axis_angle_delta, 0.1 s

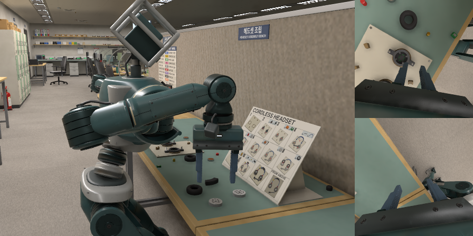R 117 -500 225, 0 0 -100, -94 35 1, 66. L 239 358 84, 9 -29 -95, -95 -31 0, 31. Base. Camera -191 -1155 517, 30 93 -21, 95 -31 0

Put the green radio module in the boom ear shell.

right position: 0.0 0.0 0.1
left position: -1.3 -3.0 0.1; rotation: -0.24 -0.02 -0.97 18.2
base: 0.0 0.0 0.0
